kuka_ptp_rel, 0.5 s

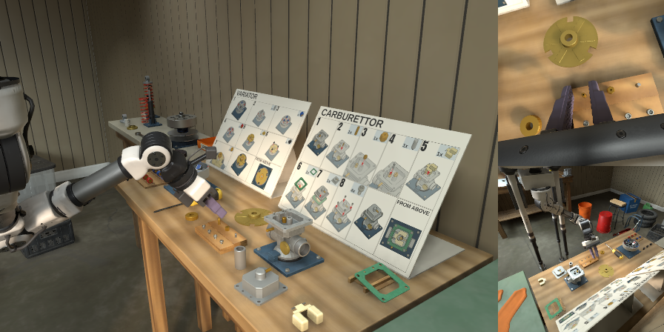R joints -104 51 88 134 136 83 -26, 659 195 54, 61 6 -79, 11 -99 0, 22. Torso joints 646. Base. Camera 341 -644 462, 41 85 -32, 90 -44 -3

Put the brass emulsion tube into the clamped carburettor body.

PTP_REL {A1 -1.16, A2 -0.80, A3 2.13, A4 -0.60, A5 1.47, A6 -1.42, A7 0.68}
